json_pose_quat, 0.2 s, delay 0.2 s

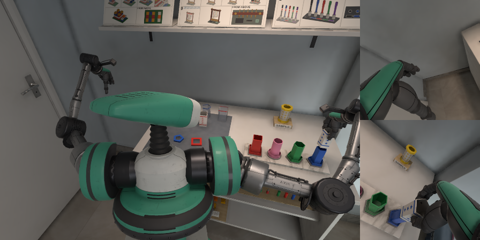R 296 -701 195, -1 -1 -100, 95 -33 0, 34, tips 15 22 124, 24 70 125, 6 72 125, -10 43 56, -22 42 51. L 669 328 287, 0 0 -100, -100 0 0, 96, tips 15 12 123, 21 -106 124, 4 -106 125, -13 -107 122, -28 -104 102. Base. Camera -359 -80 784, 81 2 -59, -2 -100 -5
{"right": {"position": [0.296, -0.701, 0.195], "rotation": [0.001, 0.814, 0.580, -0.004], "gripper": 0.034, "thumb": [0.015, 0.022, 0.124], "index": [0.024, 0.070, 0.125], "middle": [0.006, 0.072, 0.125], "ring": [-0.010, 0.043, 0.056], "little": [-0.022, 0.042, 0.051]}, "left": {"position": [0.669, 0.328, 0.287], "rotation": [0.001, 0.706, -0.708, -0.001], "gripper": 0.096, "thumb": [0.015, 0.012, 0.123], "index": [0.021, -0.106, 0.124], "middle": [0.004, -0.106, 0.125], "ring": [-0.013, -0.107, 0.122], "little": [-0.028, -0.104, 0.102]}, "base": [0.000, 0.000, 0.000]}

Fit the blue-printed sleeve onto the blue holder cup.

{"right": {"position": [0.295, -0.702, 0.182], "rotation": [0.010, 0.812, 0.584, -0.006], "gripper": 0.019, "thumb": [0.017, 0.041, 0.119], "index": [0.023, 0.060, 0.123], "middle": [0.006, 0.062, 0.122]}}
